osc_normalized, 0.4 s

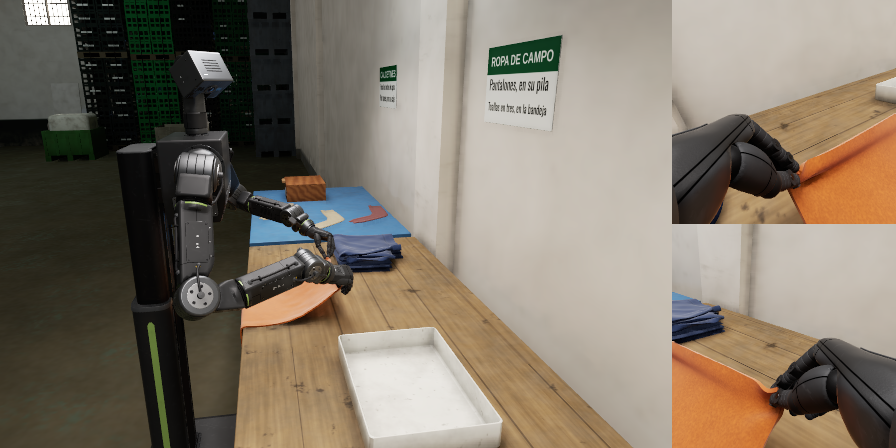R 438 -129 912, 8 58 -81, 97 15 21, 0, tips 13 36 105, 18 45 106, 2 43 107, -10 39 102, -23 39 92. L 435 135 911, 10 -58 -81, -97 13 -21, 0, tips 12 -31 105, 19 -43 106, 6 -42 106, -11 -38 103, -24 -39 92. Base. Camera 234 -1405 1470, 14 95 -28, 99 -15 -1

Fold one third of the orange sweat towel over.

[0.000, 0.000, 0.000, 0.000, 0.000, 0.000, 1.00, 0.000, 0.000, 0.000, 0.000, 0.000, 0.000, 0.000, 0.000, 0.000, 0.000, 0.000, 0.000, 0.000, 0.000, 0.000, 0.000, 0.000, 0.000, 0.000, 0.000, 0.000, 1.00, 0.000, 0.000, 0.000, 0.000, 0.000, 0.000, 0.000, 0.000, 0.000, 0.000, 0.000, 0.000, 0.000, 0.000, 0.000, 0.000, 0.000, 0.000]
